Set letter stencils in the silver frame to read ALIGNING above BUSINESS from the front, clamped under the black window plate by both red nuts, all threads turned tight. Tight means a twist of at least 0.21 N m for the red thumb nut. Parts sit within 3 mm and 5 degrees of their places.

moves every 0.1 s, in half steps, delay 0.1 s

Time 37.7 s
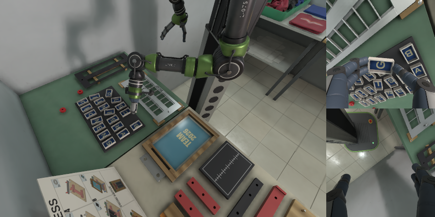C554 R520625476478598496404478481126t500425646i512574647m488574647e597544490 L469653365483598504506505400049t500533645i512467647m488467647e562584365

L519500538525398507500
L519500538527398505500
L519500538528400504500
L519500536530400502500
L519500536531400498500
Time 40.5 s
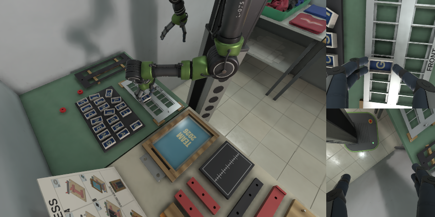C554 R520625476478598496404478481126t500425646i512574647m488574647e597544490 L481662388489599503576506565049t500533645i512467647m488467647e557585367

L500512502
L500514500
L502512500
L504508501
L508504500500500498500
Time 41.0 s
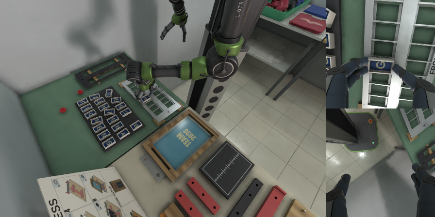C554 R520625476478598496404478481126t500425646i512574647m488574647e597544490 L481664389488599503575507566049t500533645i512467647m488467647e557585367

L506504501498500491500
L502504500495500485500
L496506501491500482500
L496506501493500482500
hold
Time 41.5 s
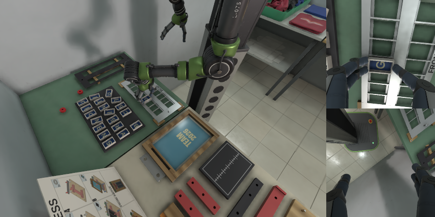C554 R520625476478598496404478481126t500425646i512574647m488574647e597544490 L482665389496600500576503565049t500533645i512467647m488467647e553585367

hold
hold
hold
L500500500
hold
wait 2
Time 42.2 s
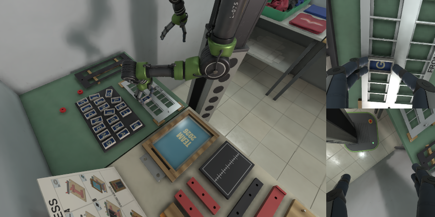C554 R520625476478598496404478481126t500425646i512574647m488574647e597544490 L481665389499600499576501566049t500533645i512467647m488467647e550585367

Lt500493499i500507499m500507499
Lt500499500i500501500m500501500
Lt500501500i500499500m500499500
Lt500502500i500498500m500498500
Lt500503500i500497500m500497500
Li500497500m500497500
Lt500502500
Li500498500
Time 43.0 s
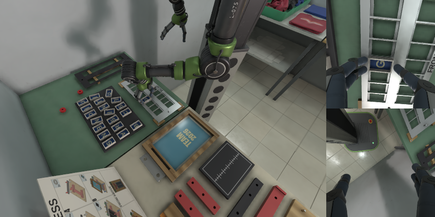C554 R520625476478598496404478481126t500425646i512574647m488574647e597544490 L481665389499600499576501566057t500537645i512463647m488463647e550585367

L500496498500500498500
L498486498501500496500
L489474492
L474462478497500504500t500501500
L449462457496500511500
L420470431493502517500
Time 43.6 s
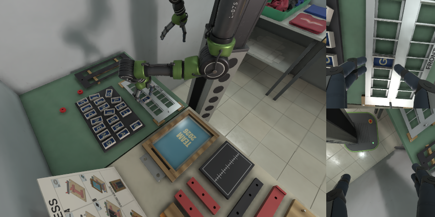C554 R520625477478598496404478481126t500425646i512574647m488574647e597544490 L478660386499600498576502566059t500538645i512462647m488463647e549585368

L396484408494502519500
L379494392493502517500
L372498385495502513500
L369500382
L367500382497502504500
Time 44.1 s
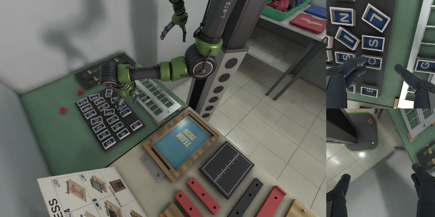C554 R520625476478598496404478481126t500425646i512574647m488574647e597544490 L457658368489599495576512564059t500538645i512462647m488463647e537586368

L367500382500502500500
L375502389501502494500
L393508403504502489500
L415512424505502483500
L445514450505502483500
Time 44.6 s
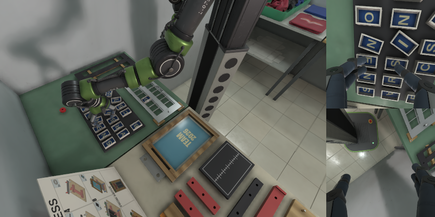C554 R520625476479598496404478481126t500425646i512574647m488574647e597544490 L432659346492600497577508563059t500538645i512462647m488463647e506578359

L471510474505500485500
L490506490
hold
L502500500
hold
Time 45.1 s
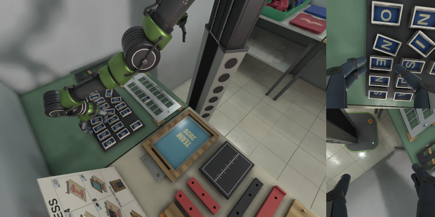C554 R520625476479598496404478481126t500425646i512574647m488574647e598544490 L426661341500600500577500563059t500538645i512462647m488463647e486565351

hold
L502500500
L502508500500502500500
L502516500
L502518500
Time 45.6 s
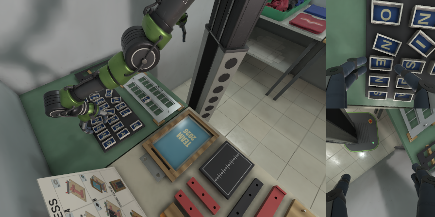C554 R520625476479598496404478481126t500425646i512574647m488574647e597544490 L427663341500600500578500563059t500538645i512462647m488463647e485564351

L502514500
L502510500
L502504500
hold
hold
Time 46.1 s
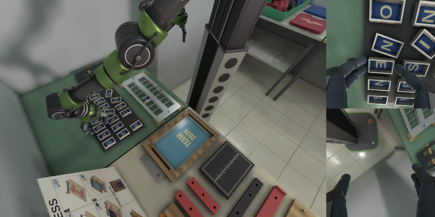C554 R520625476479598496404478481126t500425646i512574647m488574647e597544490 L427665341500600500578500563059t500538645i512462647m488463647e482562350

hold
hold
L504498503
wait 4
Lt500495501i500505500m500505500
hold
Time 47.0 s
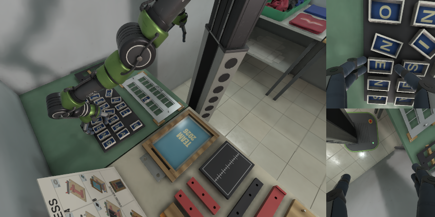C554 R520625476479598496404478481126t500425646i512574647m488574647e597544490 L427665341500600500578500563057t500537645i512463647m488463647e483563351

Lt500495500i500505500m500505500
Lt500499500i500505500m500501500
Lt500495499i500503499m500504499
Lt500490498i500506499m500507499
Lt500485497i500510498m500511498
hold
L500490500501500504500i500511498m500511498
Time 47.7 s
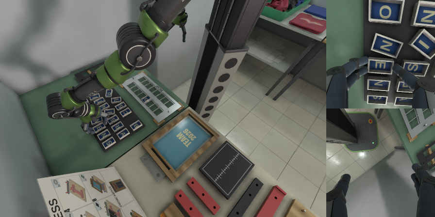C554 R520625476479598496404478481126t500425646i512574647m488574647e597544490 L427665341500600500578500563050t500533645i512466647m488467647e483563351

L502476500500500512500t500487497
L506458501498502520500
L513442507496506528500
L518434514496514530500
L526448524496526532500
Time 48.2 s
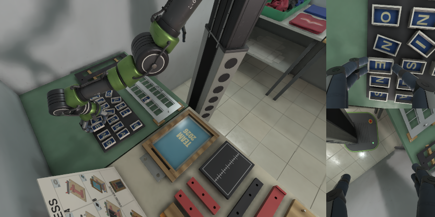C554 R520625476479598496404478481126t500425646i512574647m488574647e598544490 L427658341489599499578509561049t500533645i512466647m488467647e500575355

L532470535492538529500
L540488547489552524500
L546496556484566517500
L554498568482578511500
L560500577479588504500
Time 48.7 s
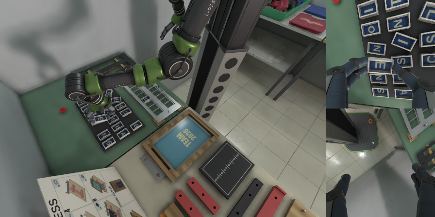C554 R520625476479598496404478481126t500425646i512574647m488574647e597544490 L432653348472596500589526538049t500533645i512466647m488467647e515582362

L563500582476594499500
L567500585474596497500
L567498585475598495500
L567500585476598495500
L567500585478600496500
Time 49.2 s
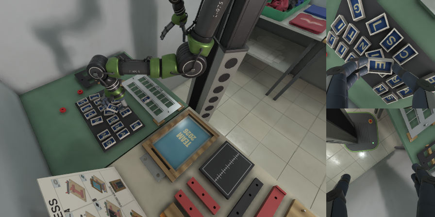C554 R520625477479598496404478481126t500425646i512574647m488574647e597544490 L446653366473596503590526465049t500533645i512466647m488467647e533585369

L567500585481600494500
L567500585481600494500
L564500586483600495500
L564500586485600493500
L565500584487600493500
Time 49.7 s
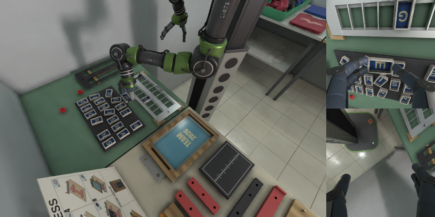C554 R520625477479598496404478481126t500425646i512574647m488574647e597544490 L459653382479598506551516416049t500533645i512466647m488467647e543586368

L565500584489600492500
L565500584491600492500
L565500584494600491500
L563500582496598489500
L558500577500592490500
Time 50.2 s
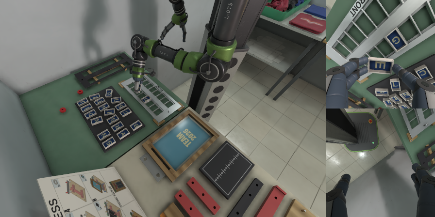C554 R520625477479598496404478481126t500425646i512574647m488574647e597544490 L472653400490599509484507402049t500533645i512466647m488467647e550585363

L551500569502582488500
L544502558504570491500
L535510548504558493500
L528526534505542497500
L520540524504530503500
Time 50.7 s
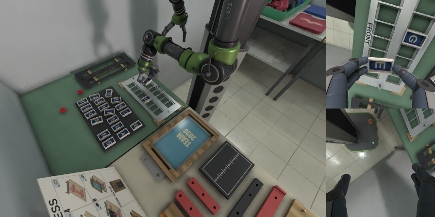C554 R520625477478598496404478481126t500425646i512574647m488574647e597544490 L483653413502599511434510426049t500533645i512466647m488467647e551585358

L514546513502516509500
L507540505501508515500
L504526501
L500512500
hold
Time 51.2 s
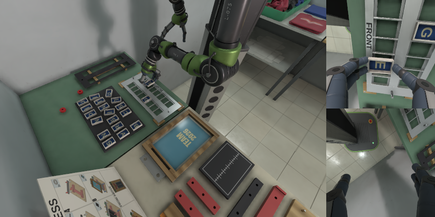C554 R520625477478598496404478481126t500425646i512574647m488574647e597544490 L485661416499599511424506435049t500533645i512466647m488467647e552584356

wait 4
L498500500
hold
hold
hold
L498502498
L497504495
L497510495
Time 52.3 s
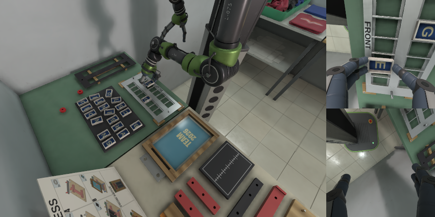C554 R520625477478598496404478481126t500425646i512574647m488574647e597544490 L485662416498599512424506435049t500533645i512466647m488467647e552584356

L498514498
L500514500
L500512500
L499508496
L498504491498500500500
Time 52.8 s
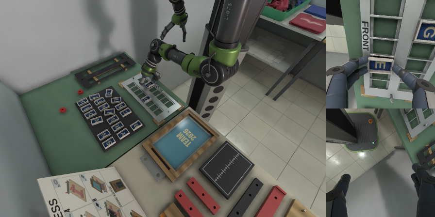C554 R520625477478598496404478481126t500425646i512574647m488574647e597544490 L485664416498599512424506435049t500533645i512466647m488467647e552585357

L497504493492500498500
L498504498484500497500
L497506504480500496500
L499506504482500496500
L499504504488500498500
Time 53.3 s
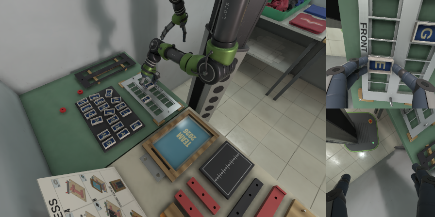C554 R520625477478598496404478481126t500425646i512574647m488574647e597544490 L484665416499600502424501435049t500532645i512466647m488467647e548585360

hold
hold
hold
L500500500
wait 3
Lt500489498i500510498m500510498
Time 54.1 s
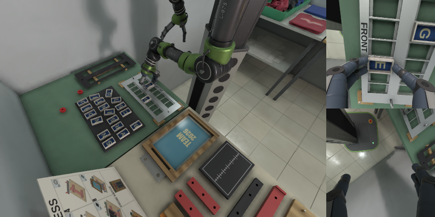C554 R520625477478598496404478481126t500425646i512574647m488574647e597544490 L484665416500600500424500435049t500532645i512467646m488467647e548585361

Lt500496499i500504499m500504499
Lt500501500i500499500m500499500
Lt500502500i500498500m500498500
Lt500502500i500497500m500497500
Lt500503500i500497500m500497500
Lt500502500m500497500
Li500498500
hold
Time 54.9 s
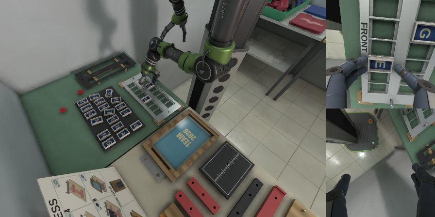C554 R520625477478598496404478481126t500425646i512574647m488574647e597544490 L484665416500600500424500435058t500537645i512462646m488462646e548585361

L498492498
L495480497500498500500
L475468491500488500500t500501500i500501500m500501500
L448458484500476500500
L410464472500456500500t500501500
L375478461498442500500
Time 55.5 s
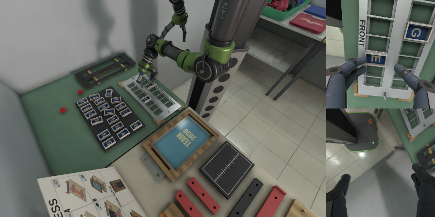C554 R520625476478598496404478481126t500425646i512574647m488574647e597544490 L478659414500600500432500427058t500538645i512463646m488463646e546586364

L350490454498430500500
L339496450498424500500
L335500447498422500500
L335502447498422502500
L349506450498428502500
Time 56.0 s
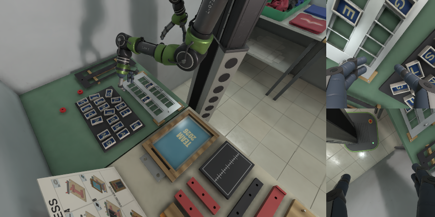C554 R520625477478598496404478481126t500425646i512574647m488574647e597544490 L450658405501600500471501404058t500538645i512463646m488463646e529584377

L366510455500436502500
L405514467500454502500
L443512478500470502500
L476510489
hold
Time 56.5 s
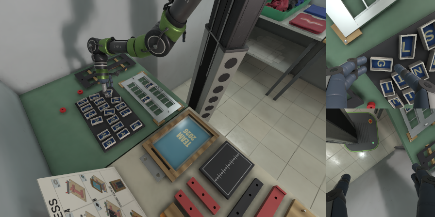C554 R520625477479598496404478481126t500425646i512574647m488574647e597544490 L427661398500600500508500400058t500538645i512463646m488463646e502575385

hold
hold
hold
hold
hold
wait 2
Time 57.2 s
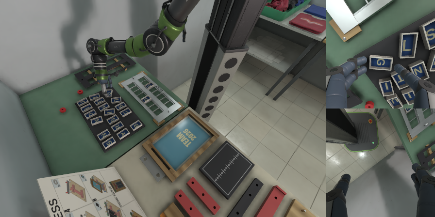C554 R520625477479598496404478481126t500425646i512574647m488574647e597544490 L427661398500600500509500400058t500538645i512463646m488463646e500574385

hold
L502508498
L502518498
L500520498
L500516498
L500510498
hold
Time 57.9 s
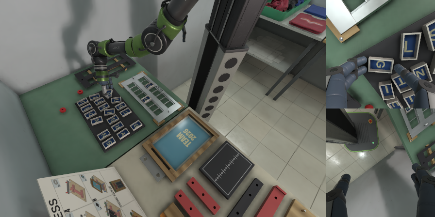C554 R520625477479598496404478481126t500425646i512574647m488574647e597544490 L427664397500600500509500400058t500538645i512463646m488463646e498573386

L500500500500500500500
hold
hold
hold
Lt500495500i500505500m500505500
hold
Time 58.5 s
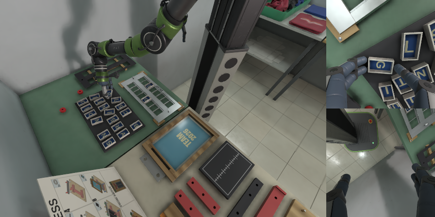C554 R520625477479598496404478481126t500425646i512574647m488574647e597544490 L427665398500600500509500400058t500538645i512463646m488463646e498573386

Lt500495500i500505500m500505500
L502500498t500499500i500501500m500501500
Lt500495499i500504499m500504499
Lt500490498i500507499m500508499
Lt500486497i500510498m500510498
hold
L502492500i500511498m500511498
L502480500
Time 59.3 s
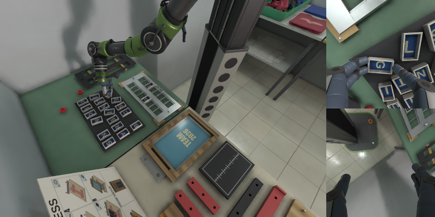C554 R520625477479598496404478481126t500425646i512574647m488574647e597544490 L427665397500600500509500400049t500533645i512467646m488467646e498573386

L513466507502510500500
L533456519504528501500
L562460537505554503500
L588472552507576505500
L606486562509592506500
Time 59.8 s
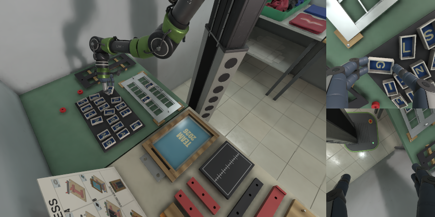C554 R520625477479598495404478481126t500425646i512574647m488574647e597544490 L430659400500600502496502400049t500533645i512467646m488467646e507578384

L615496568511600508500
L609506565511596508500
L598516558510586510500
L573524543509566508500
L546526527505540505500
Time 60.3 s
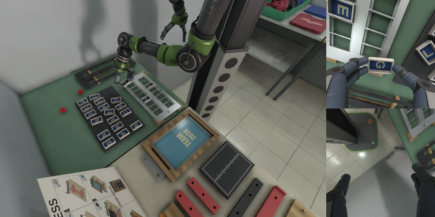C554 R520625477479598495404478481126t500425646i512574647m488574647e597544490 L452658413498600508437505423049t500533645i512467646m488467646e534585374

L520520512
L507512505502506500500
hold
L500502498
hold
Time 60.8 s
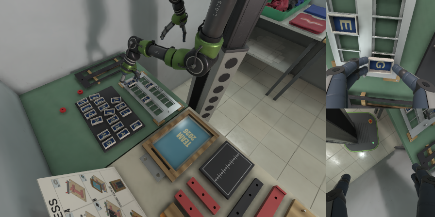C554 R520625477479598496404478481126t500425646i512574647m488574647e597544490 L457662417497599511424505435049t500533645i512467646m488467646e539586371

hold
hold
hold
L500506498
L500512498
L500514498
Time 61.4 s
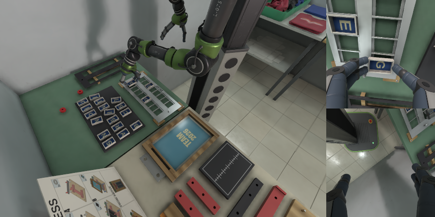C554 R520625477479598496404478481126t500425646i512574647m488574647e597544490 L457662417497599511424505435049t500533645i512467646m488467646e539586371

L498512498
L499508496
L498504491498498500500
L499504494492498498500
L498504498484500497500
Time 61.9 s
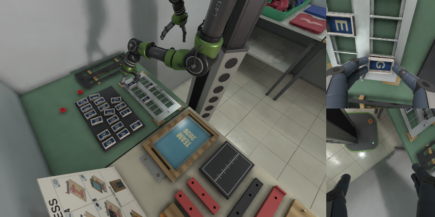C554 R520625477479598496404478481126t500425646i512574647m488574647e597544490 L457664416497599511424505435049t500533645i512467646m488467646e539586371

L499506504480500496500
L499506504482500496500
L501504504488500498500
hold
hold
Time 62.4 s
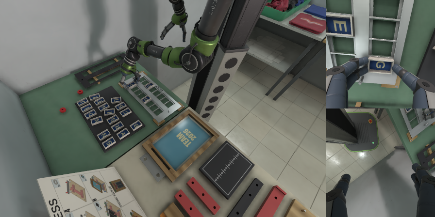C554 R520625477479598496404478481126t500425646i512574647m488574647e597544490 L457665416499600501424500435049t500533645i512467646m488467646e534585375

hold
Lt500490498i500508499m500508499
Lt500497500i500503500m500503500
Lt500501500i500499500m500499500
Lt500502500i500498500m500498500
L500502498t500502500i500496500m500496500
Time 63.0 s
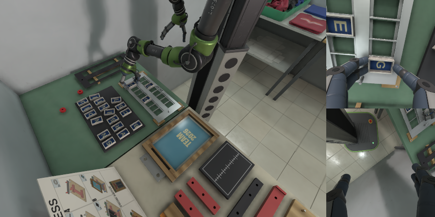C554 R520625477479598496404478481126t500425646i512574647m488574647e597544490 L457665416500600500424500435051t500535645i512467646m488467646e534585375

Lt500502500
hold
Li500497500m500497500
L500498500
L500490498
L497478495
